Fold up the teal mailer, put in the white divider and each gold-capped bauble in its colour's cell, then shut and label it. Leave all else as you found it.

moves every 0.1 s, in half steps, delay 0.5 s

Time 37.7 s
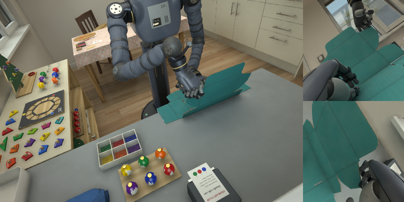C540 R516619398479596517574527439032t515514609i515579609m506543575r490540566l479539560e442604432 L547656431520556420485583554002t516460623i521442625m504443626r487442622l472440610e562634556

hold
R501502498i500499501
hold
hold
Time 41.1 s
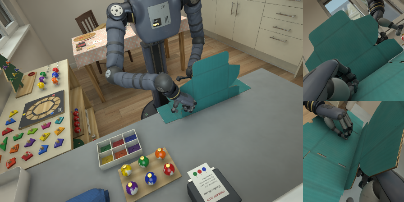C540 R508650394489599498598511518033t515514609i515582610m506543575r490540566l479539560e428608436 L546658431520557420485582555000t515453620i521443625m504445624r487442622l472440610e562634556

Lt500530506
Lt500532506
Lt500534506
Lt500536506
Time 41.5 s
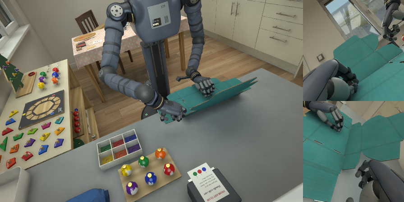C540 R497648385500600500600500510032t515514609i515580610m506543575r490540566l479539560e421607437 L546658431520557420485583555000t515452621i521441626m504443625r487442622l472440610e563634556

R503504495 Lt500538506
Lt500540505
Lt500540505
Lt500540504
L500524500t500540504
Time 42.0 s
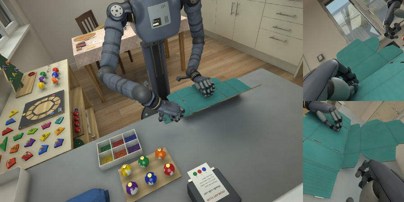C540 R497648386500600500600500510032t515514609i515580610m506543575r490540566l479539560e421607437 L546658431520556420485583554000t516453622i521442626m504443625r487442622l472440610e563634556

hold
R497496508 L498514499t501547502i500492500m500492500r500492500l500492500
R489482527 L498496499506500499500t502555500i500483500m500485500r500484500l500485500
R481466550500498500500 L497478498t502555498i500482500m500482500l500486500
R471450572500496500500 L493468503506500499500t503548497r500489500l500488499
